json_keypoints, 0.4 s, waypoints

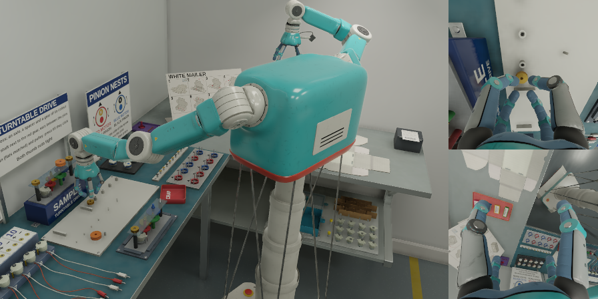R 340 -375 438, 1 1 -100, 0 100 1, 126, tips 0 -73 123, 72 0 123, 0 72 123, -72 0 123. L 532 481 51, -3 -1 -100, -30 -95 2, 25, tips 0 20 123, 18 0 123, 0 -18 123, -17 0 123. Base. Camera -705 1066 925, 62 -64 -46, -70 -71 5
{"right": {"points": [339.5, -376.6, 558.2, 340.4, -447.9, 437.2, 340.4, -301.9, 439.2], "thumb": [0.0, -72.6, 123.2], "index": [72.4, 0.0, 123.3], "middle": [0.0, 72.4, 123.3], "ring": [-72.4, 0.0, 123.3]}, "left": {"points": [535.1, 481.8, 170.8, 524.9, 459.2, 51.3, 538.5, 502.0, 50.5], "thumb": [0.0, 20.1, 122.9], "index": [17.9, 0.0, 122.9], "middle": [0.0, -18.3, 123.3], "ring": [-17.3, 0.0, 122.9]}, "base": [0.0, 0.0, 0.000]}

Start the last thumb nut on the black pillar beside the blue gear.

{"right": {"points": [340.0, -376.6, 557.9, 340.9, -447.9, 436.9, 340.9, -301.8, 438.9]}, "left": {"points": [535.8, 482.2, 166.3, 523.7, 453.7, 46.9, 541.0, 508.2, 45.8], "thumb": [0.0, 25.1, 122.9], "index": [25.4, 0.0, 122.8], "middle": [0.0, -25.3, 123.2], "ring": [-26.0, 0.0, 123.1]}}
